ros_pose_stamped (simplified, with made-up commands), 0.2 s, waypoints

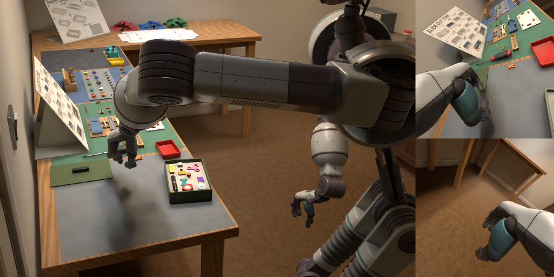R 74 -415 515, 0 -1 -100, 50 -86 1, 60, tips 21 18 153, 30 98 155, 6 98 154. L 739 -94 911, -1 6 -100, -79 62 5, 10, tips 24 -37 134, 26 -80 135, 9 -55 93. Base. Camera 362 1173 1676, 7 -89 -45, -100 -9 2
right_pose: {position: {x: 0.0743, y: -0.4153, z: 0.5149}, orientation: {x: 0.966, y: 0.260, z: -0.001, w: 0.005}}
right_gripper: {position: 0.0598}
right_thumb: {thumb_x: 0.0215, thumb_y: 0.0179, thumb_z: 0.1531}
right_index: {index_x: 0.0297, index_y: 0.0980, index_z: 0.1547}
right_middle: {middle_x: 0.0059, middle_y: 0.0983, middle_z: 0.1542}
left_pose: {position: {x: 0.7388, y: -0.0935, z: 0.9108}, orientation: {x: -0.437, y: 0.899, z: 0.032, w: 0.009}}
left_gripper: {position: 0.0098}
left_thumb: {thumb_x: 0.0241, thumb_y: -0.0369, thumb_z: 0.1336}
left_index: {index_x: 0.0259, index_y: -0.0797, index_z: 0.1353}
left_middle: {middle_x: 0.0086, middle_y: -0.0545, middle_z: 0.0930}
base: {forward: 0.0000, left: 0.0000, turn_left: 0.000}

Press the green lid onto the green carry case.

right_pose: {position: {x: 0.0743, y: -0.4154, z: 0.5149}, orientation: {x: 0.966, y: 0.260, z: -0.001, w: 0.005}}
right_gripper: {position: 0.0600}
right_thumb: {thumb_x: 0.0221, thumb_y: 0.0176, thumb_z: 0.1531}
right_index: {index_x: 0.0297, index_y: 0.0981, index_z: 0.1547}
right_middle: {middle_x: 0.0059, middle_y: 0.0984, middle_z: 0.1543}
left_pose: {position: {x: 0.7797, y: -0.0997, z: 0.9118}, orientation: {x: -0.379, y: 0.925, z: 0.020, w: 0.010}}
left_thumb: {thumb_x: 0.0242, thumb_y: -0.0368, thumb_z: 0.1335}
left_index: {index_x: 0.0256, index_y: -0.0797, index_z: 0.1352}
left_middle: {middle_x: 0.0086, middle_y: -0.0539, middle_z: 0.0924}
base: {forward: 0.0001, left: 0.0001, turn_left: 0.000}
